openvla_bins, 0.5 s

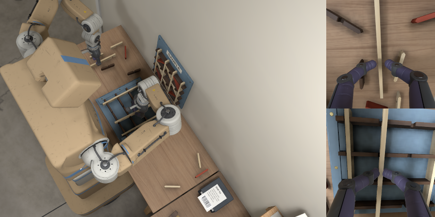R -136 17 1619, -29 37 88, -53 -83 18, 2, tips 0 -9 145, 0 9 146. L -357 -255 1719, -10 36 93, -53 -81 25, 15, tips 0 16 146, 0 -15 146. Base. Camera 2444, 10 -36 -93

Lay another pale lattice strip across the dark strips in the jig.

128 128 129 127 128 124 0 128 128 128 128 128 128 128 130 131 128 128 128 30 128 128 128 128 128 128 128 128 128
